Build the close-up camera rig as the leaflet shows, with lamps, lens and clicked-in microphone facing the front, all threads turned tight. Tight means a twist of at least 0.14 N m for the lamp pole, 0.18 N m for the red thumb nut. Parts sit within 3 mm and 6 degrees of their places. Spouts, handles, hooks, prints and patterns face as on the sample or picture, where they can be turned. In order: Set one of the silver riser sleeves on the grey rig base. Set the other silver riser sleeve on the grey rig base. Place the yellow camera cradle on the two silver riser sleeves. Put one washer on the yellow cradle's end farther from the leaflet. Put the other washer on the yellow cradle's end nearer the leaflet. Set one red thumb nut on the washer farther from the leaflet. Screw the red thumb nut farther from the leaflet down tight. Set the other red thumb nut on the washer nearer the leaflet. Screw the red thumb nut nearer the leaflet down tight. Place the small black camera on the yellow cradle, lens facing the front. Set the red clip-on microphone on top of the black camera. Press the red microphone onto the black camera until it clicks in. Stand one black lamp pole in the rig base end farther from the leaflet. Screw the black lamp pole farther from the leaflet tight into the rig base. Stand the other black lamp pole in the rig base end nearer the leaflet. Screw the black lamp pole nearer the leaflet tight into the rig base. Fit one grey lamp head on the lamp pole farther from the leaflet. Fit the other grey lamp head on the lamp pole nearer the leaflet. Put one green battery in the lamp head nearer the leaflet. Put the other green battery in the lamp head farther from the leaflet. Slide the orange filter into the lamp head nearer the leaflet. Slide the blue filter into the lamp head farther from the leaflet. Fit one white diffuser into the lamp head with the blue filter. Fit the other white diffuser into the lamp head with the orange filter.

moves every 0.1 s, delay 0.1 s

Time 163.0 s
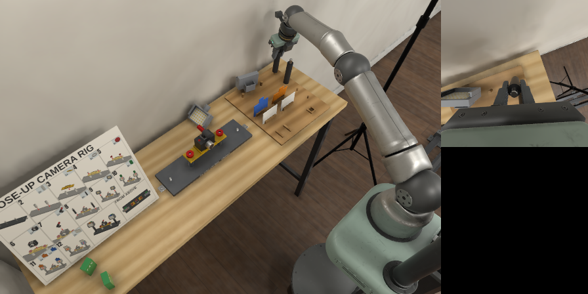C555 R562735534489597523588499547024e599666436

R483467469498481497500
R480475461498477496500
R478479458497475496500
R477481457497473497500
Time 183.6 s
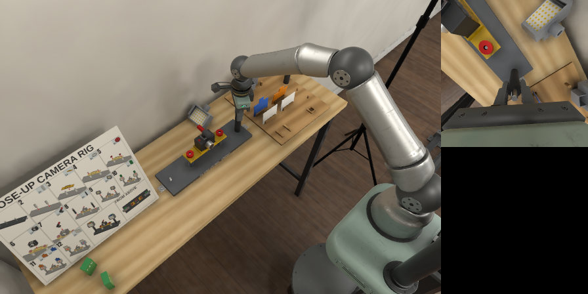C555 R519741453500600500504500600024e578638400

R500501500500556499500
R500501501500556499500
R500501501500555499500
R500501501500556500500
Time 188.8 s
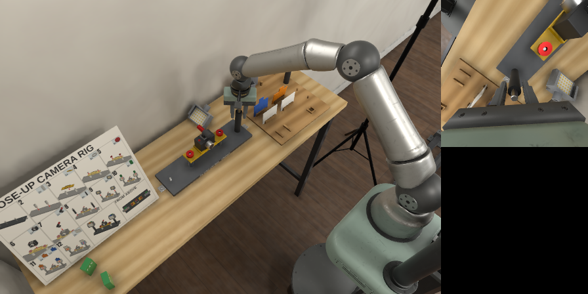C555 R519742453501600500402501482033e587640412

R500500500500448501478
R500500500500468500500
R500501500500490500500
hold
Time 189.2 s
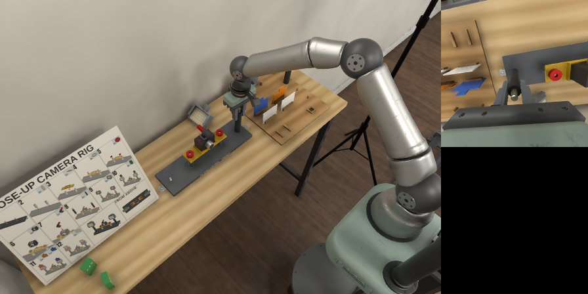C555 R519741453500600500422500437024e590641415

R500501500500500500500
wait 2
R500501500500524500500
R501501500500548500500
R500501500500556500500
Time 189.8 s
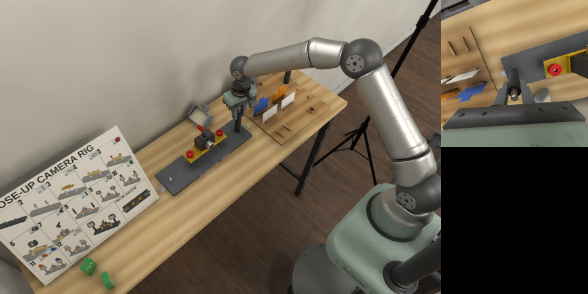C555 R519741453500600500405500469024e588640413

R500501500500556500500
R500501500500555500500
R500501500500555500500
R500501500500556500500
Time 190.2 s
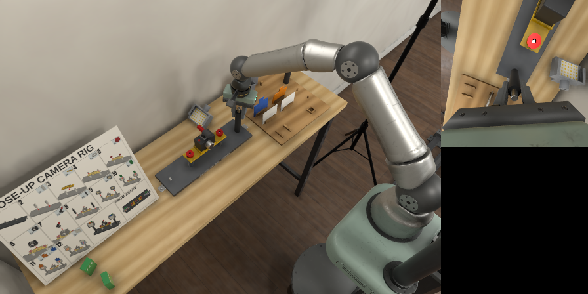C555 R519742453500600500414500551024e584639408

R500501500500556500500
R500501500500556500500
R500501500500556500500
R500501500500555500500
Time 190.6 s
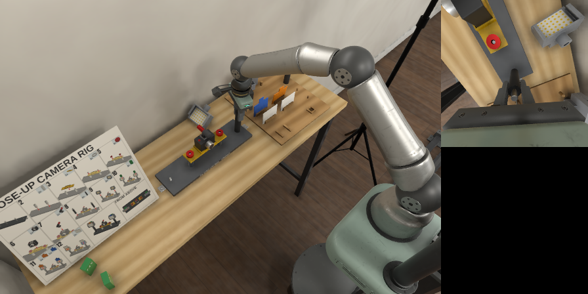C555 R519742453500600500483500598024e579638402

R500501500500555499500
R500501500500556499500e485502485
R500501501500556500500
R500501501500556499500
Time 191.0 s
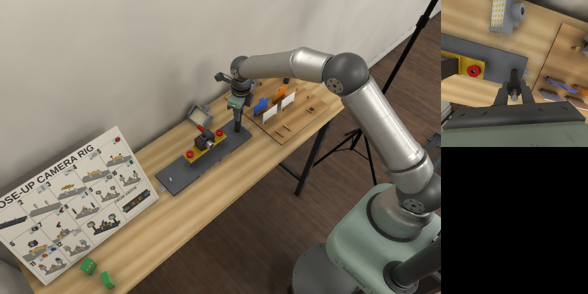C555 R519742453500600500563500578024e574638396

R500501501500556499500
R500501501500555500500
R500501501500555500500
R500501501500556499500
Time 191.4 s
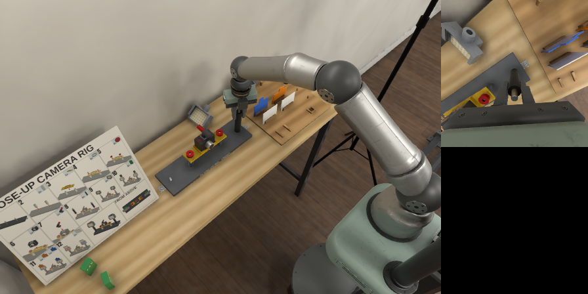C555 R519742453500600500600500504024e569640391

R500501501500556499500
R500501501500556499500
R501501501500555499500
R501501501500555499500e487510486
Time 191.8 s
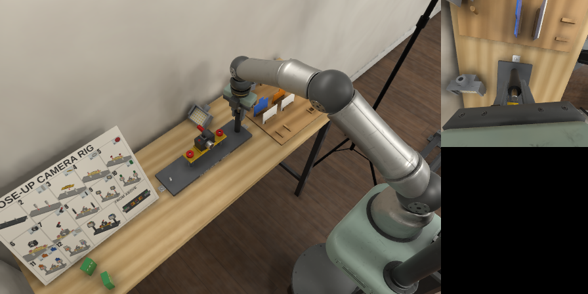C555 R519742453500600500568500427024e564642386

R501501501500556499500
R501501501500556499500
R501501501500556499500
R501501501500556499500
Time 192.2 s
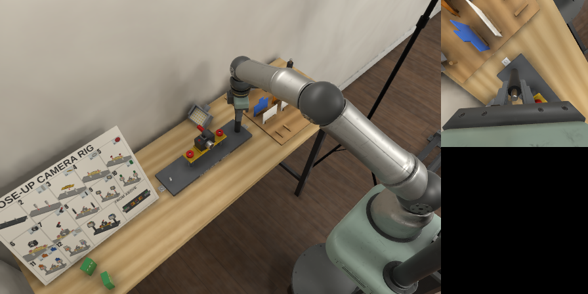C555 R519742453500600500489500401024e559646380

R501501500500552499500
R501501500500532499500
hold
hold
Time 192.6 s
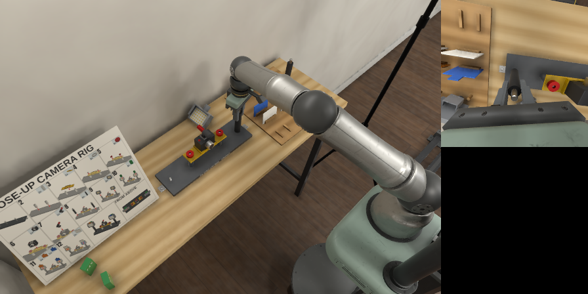C555 R519742453500600500443500418024e557649378

hold
R501501500500500499510
R501501500500500499509
R500500500
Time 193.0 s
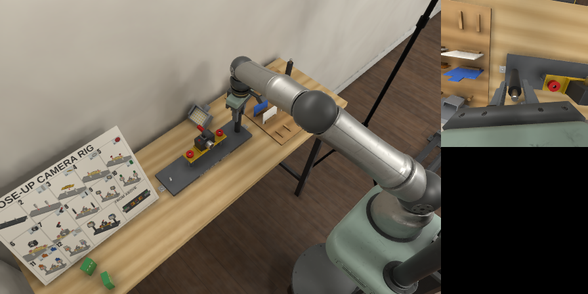C555 R519742453500600500443500418033e556649378

hold
R500500500500487500500
R500500500500464500500
R500500500500448500500
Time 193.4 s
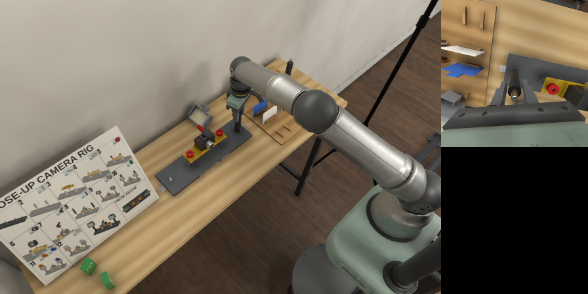C555 R519742453500600500465500406033e558648379

R500500500499443500500e509492510
R500500500499443500500
R499499500500443500500
R500499500500443500500
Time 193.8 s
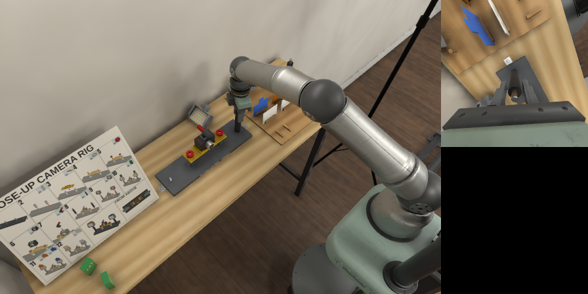C555 R519742453501600500550500413033e562644384

R500500500500443500500
R500500500499444500500
R500500500499444500500
R500500500500443500500
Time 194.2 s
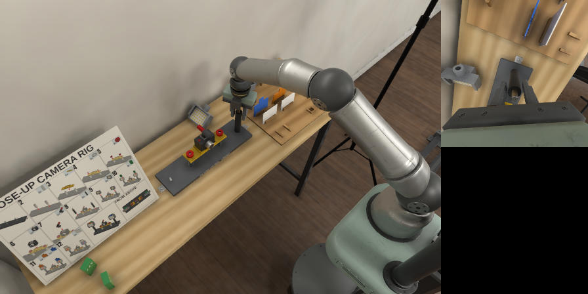C555 R519742453501600500598499482033e568641390

R500500500500443500500
R500500500499443500500
R500500500499443500500
R500500500500443500500e510497510
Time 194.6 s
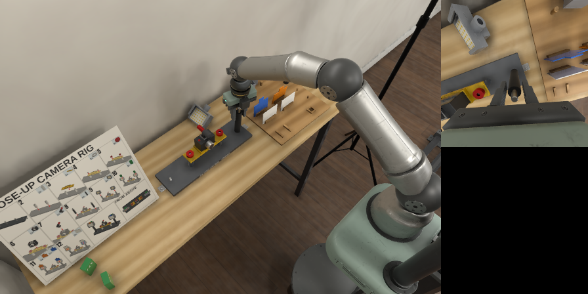C555 R519742453501600500576500565033e573639396

R500500500500443500500
R500500500500443500500
R500500501500444500500
R500500500499457500478
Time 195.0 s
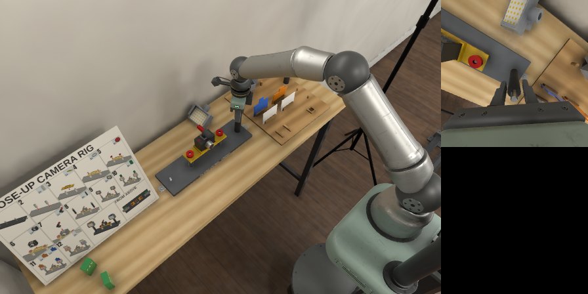C555 R519742453500600500500500600033e578638401

R500500500499479500500
hold
hold
hold
hold
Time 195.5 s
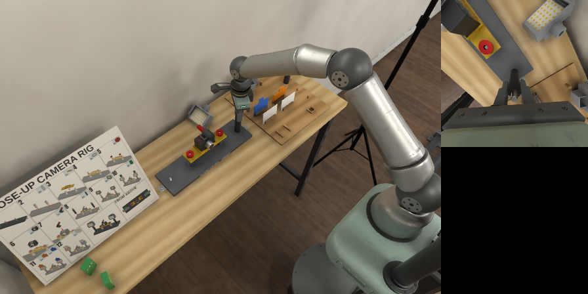C555 R519742453501600500481501598024e579638402

R500500500501525500500
R500500500501549500500
R500500501501557500500
R500500501501557500500
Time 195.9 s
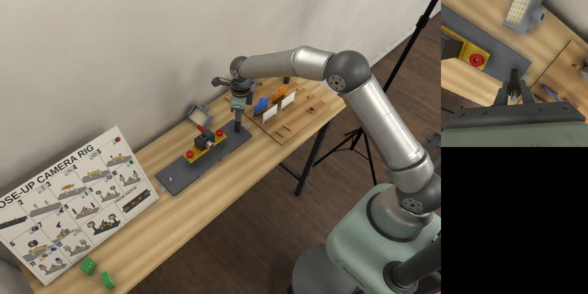C555 R519742453500600499539500592024e576638399

R500500501501557500500
R500500501501557500500e486503484
R500500501501556500500
R500500501501557499500
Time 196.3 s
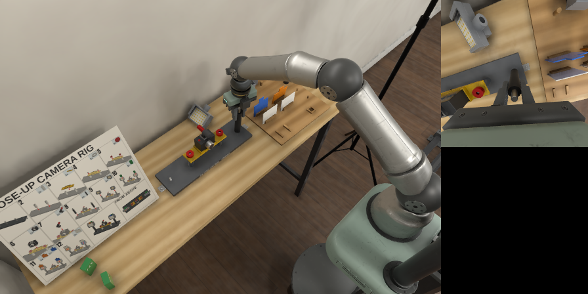C555 R519742453500600499595500530024e570640392

R500500501501557499500
R500500501501557499500
R500500501501557499500
R500500501500557499500
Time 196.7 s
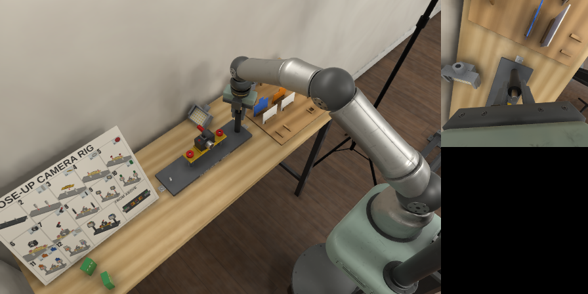C555 R519742453500600500584500446024e565642387

R500500501500557499500
R500500501500557499500
R500500501500557499500
R500500500500555499500e487511486
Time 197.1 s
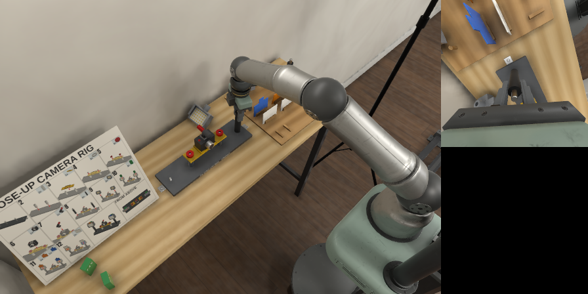C555 R519742453500600500513500401025e561645382

R500500500500483500500
hold
hold
hold
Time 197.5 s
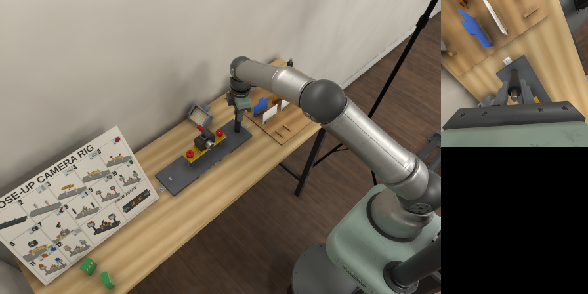C555 R519742453500600500527500404024e561645382

hold
R500501500500514500500
R500501500499528500500
R500501500500532500500
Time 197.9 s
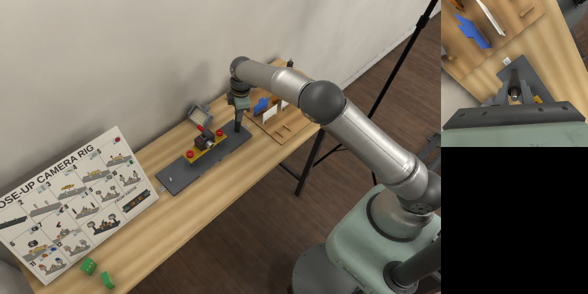C555 R519742453500600500507500400024e560646381

R500501500500531500500
R500500501500520500500
hold
hold
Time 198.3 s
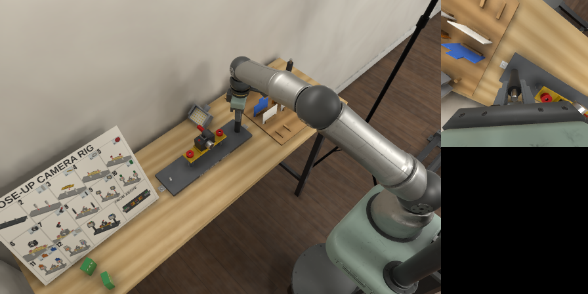C555 R519742453500600500479500402024e558647380

R500500500500501500510
hold
hold
hold
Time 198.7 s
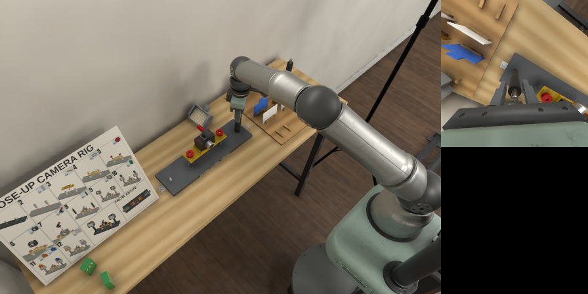C555 R519742453500600500479500402034e558647380

R500498500
R500484500
R500468500
R501457500
R502452503499499500500
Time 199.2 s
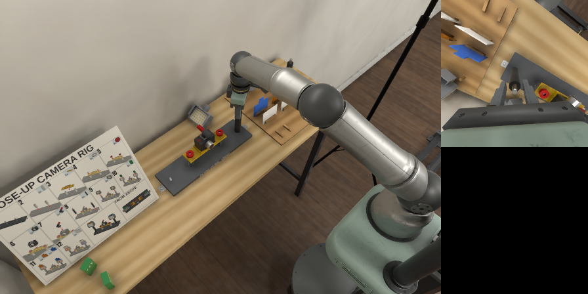C555 R519732453500600500478500402034e561642378

R508453510499493500500
R515460519500487500500
R523476529500480500500
R528491536500474500500
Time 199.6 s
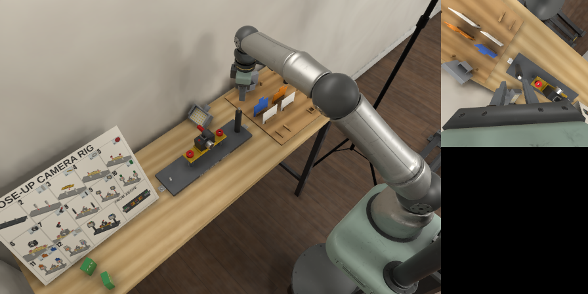C555 R524713459500600500493500400034e568637383

R531503539500472500500
R532508539500471501500
R532510540500471500500
R531510540500472500503
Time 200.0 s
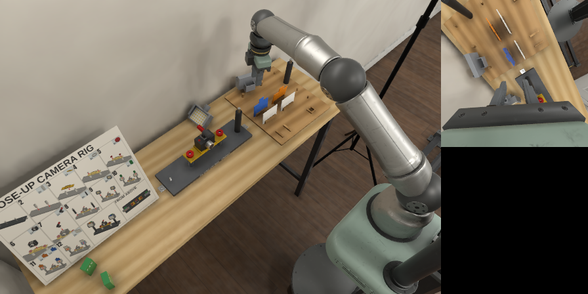C555 R538715476500600499536500407034e575638397

R531510539500472500500
R532510539500471500500
R532510539500471501500
R531510540501471501500
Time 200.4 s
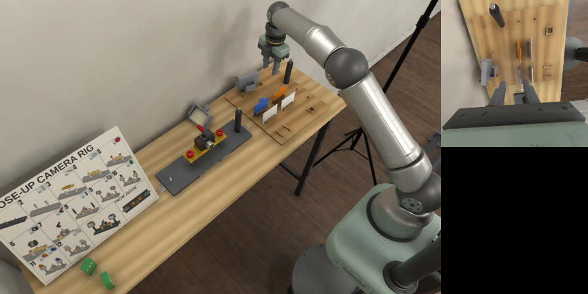C555 R552719494500600499572499431037e582644412

R531510540501472500500
R531510539500472500500
R531510539500472500500
R530510536501473500504
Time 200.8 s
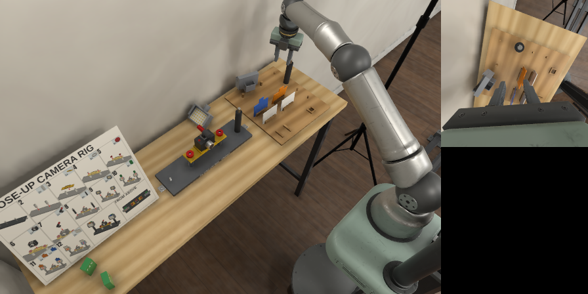C555 R566724511500600499595500468037e592656427

R522511526501480500500
R513510516500488500500
R505506507500495500500
hold
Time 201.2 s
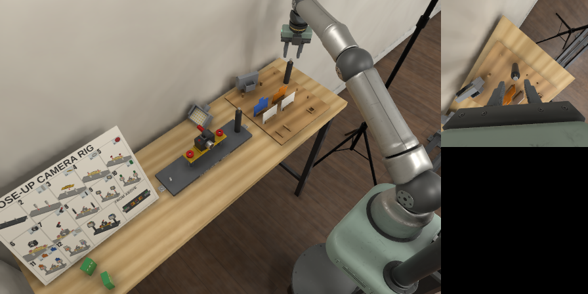C555 R574728522500600499600500494041e598665435

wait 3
R500500500
hold
hold
R500511501
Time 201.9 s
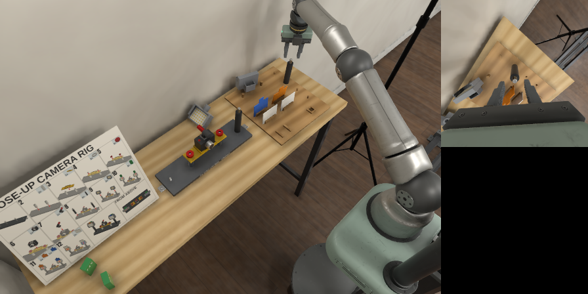C555 R574728522500600500600500494041e597664434

R500521501
R500527500
R500526500
R500523500
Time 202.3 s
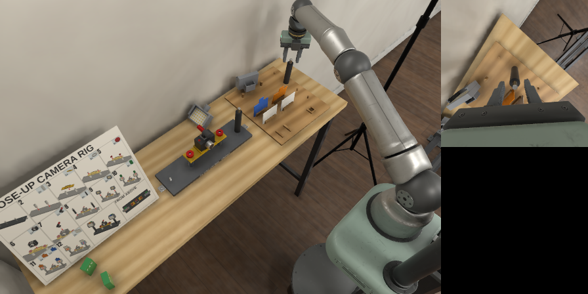C555 R574737522500600500600500494041e597668435

R500518500e495507500
R500509500
R500503500
hold
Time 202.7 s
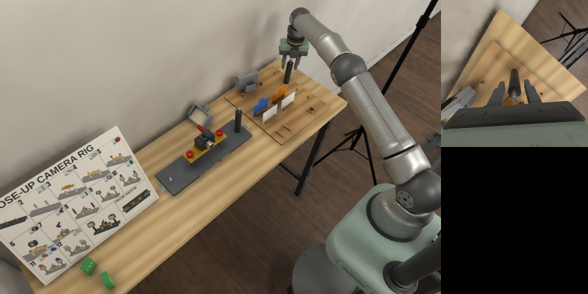C555 R574744522500600500600500493041e595670435

R500501500500499500472
hold
R500500500
hold
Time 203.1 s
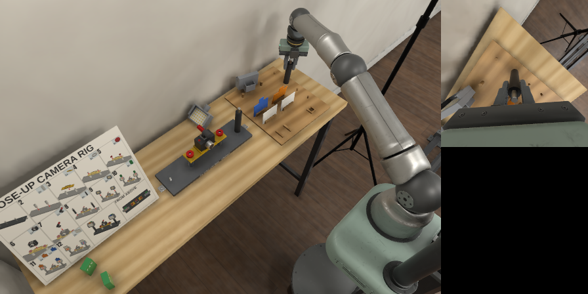C555 R575744522500600500600500494024e595670435

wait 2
R500489500
R500477499
R501464496500498500500
R501456491500495500500
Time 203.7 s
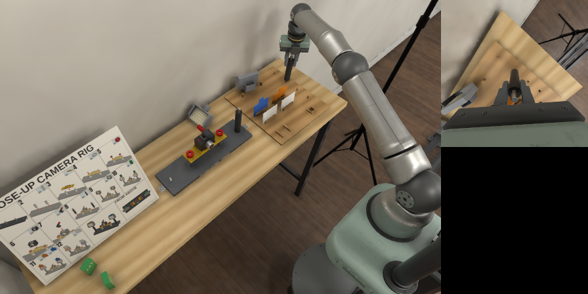C555 R575735521500600500600500496024e596665434

R502457478500487500500
R503464465500478500500
R498471456500474500500
R492478453500472500500
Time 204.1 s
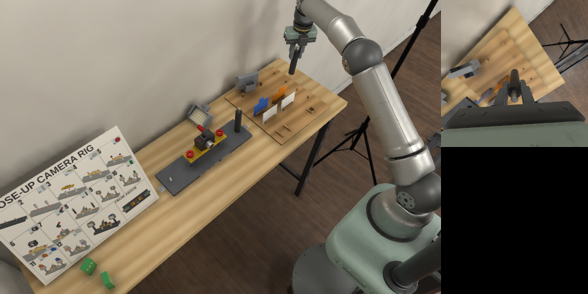C555 R575719507499600500597501524024e596643421

R484486453500471500500
R477492454500471499500
R472497455499472499500
R470499456499473500500
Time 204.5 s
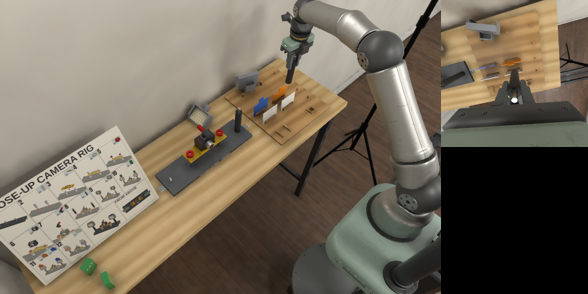C555 R565715487500600500577500564024e596629406

R470499457500474500500
R470499457500474500500
R470500456500473500500
R470500457500473500500
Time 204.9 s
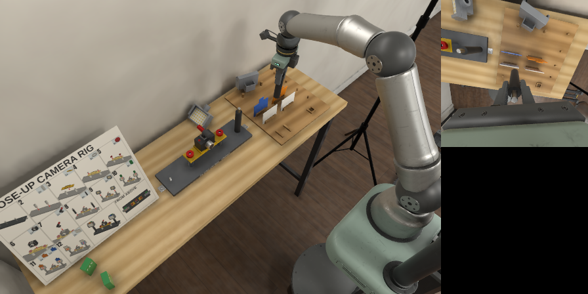C555 R552714467500600500544500590024e596622395

R469500457500473500500e496492480
R469500457499473500500
R468501458499474500500
R467502459500474500500
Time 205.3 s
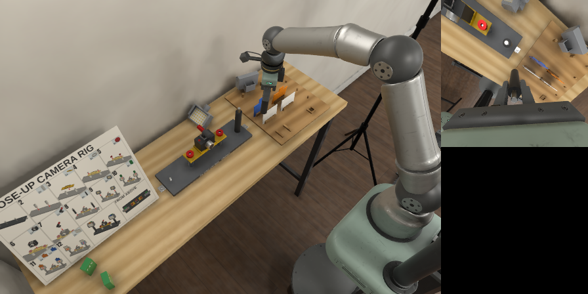C555 R538715448500600500504500600024e594619387

R467503459500473500500
R466503460500473500500
R465503461500474500500
R464504461500474500500
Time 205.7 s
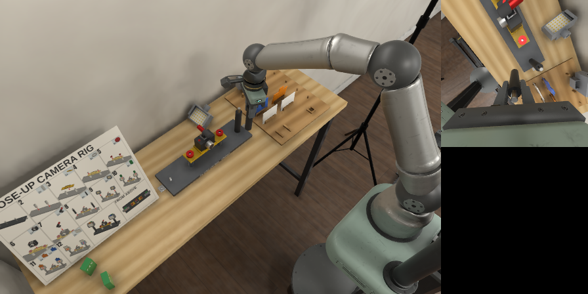C555 R523716430500600500464500593024e590620383

R464505461500473500500
R464506462500473501500
R463506463500473501500
R463506463500473500500
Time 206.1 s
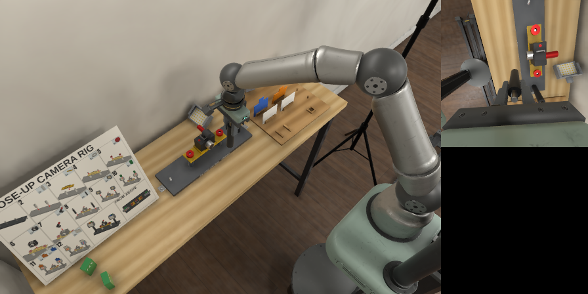C555 R507719413500600500429499570024e583623381

R462506464500473500500
R460507467500473500500
R457509473500472500500
R453512479500471500500e466532499
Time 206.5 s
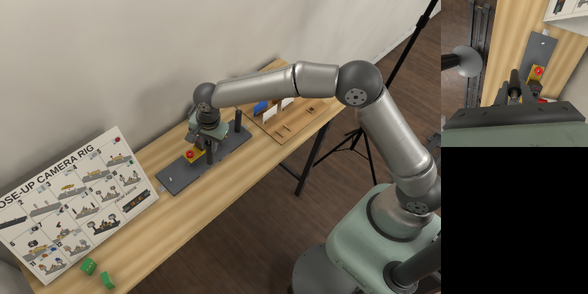C555 R488722399500600500406500534024e571632380

R451514488500472501500e463540500
R450515495500473501500
R453517500500475501500
R457518503500477501500
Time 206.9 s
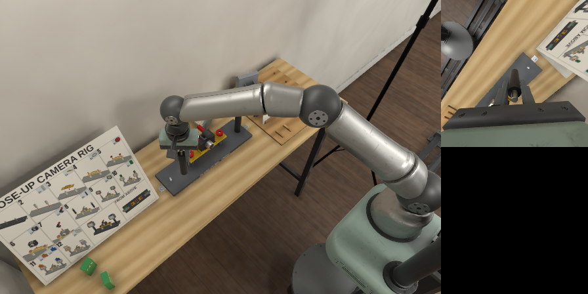C555 R467729396500600500400500493024e555654381

R471520502500485501500
R487522502500493500500
R496513501
hold
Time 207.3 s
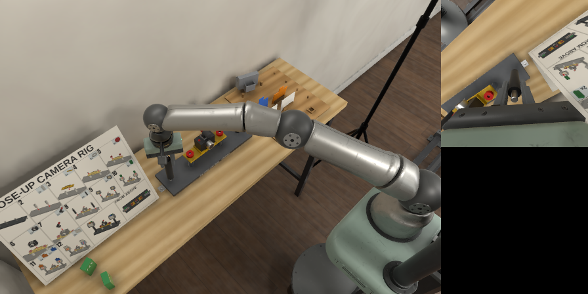C555 R459737396500600500403500477024e547669380

R500500500
hold
hold
R499500501
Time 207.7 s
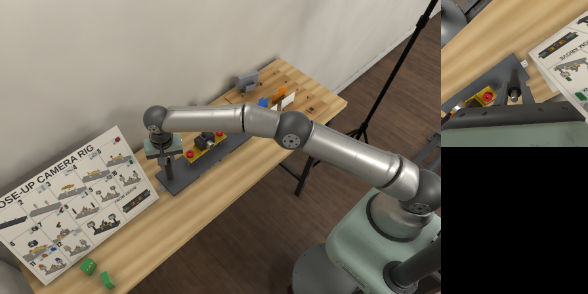C555 R459737396500600500403500478024e547669380

R499503501501500500500
R499505501
R500505500
R500505500
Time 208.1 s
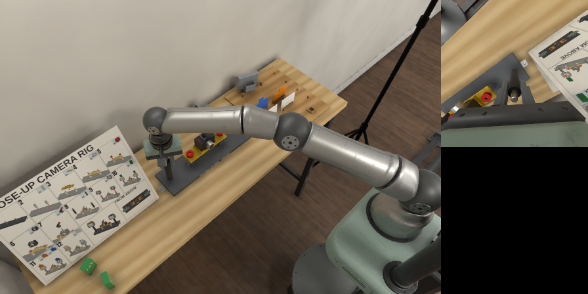C555 R459739397500600501403500478024e547670380

R500505501
R500505500
R500505500
R500504500
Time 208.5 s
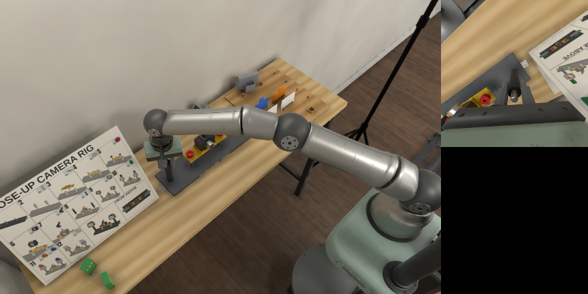C555 R459741397500600501403500478024e547671380

hold
R500500500
hold
hold
hold
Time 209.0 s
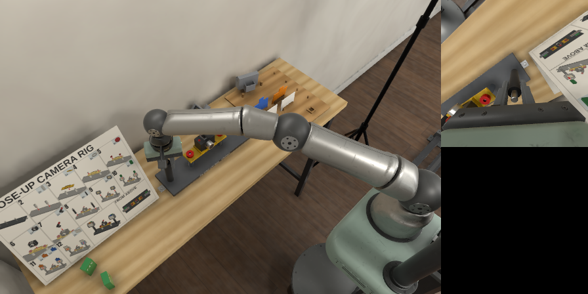C555 R459741397500600501403500478024e547671380

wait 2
R500500501500524500500
R500500501500547500500
R500500500500555500500
R500500500500555500500
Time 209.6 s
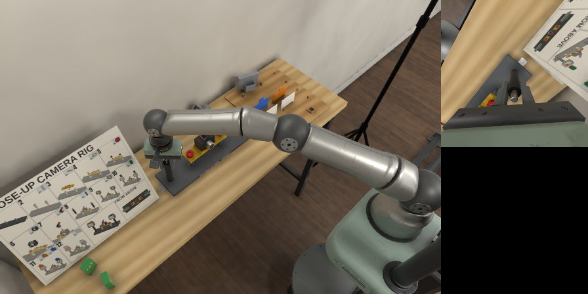C555 R458741397500600500403500523024e546671379

R500500500500556500500
R500500501500556500500
R500500501500555500500
R500500501500555500500
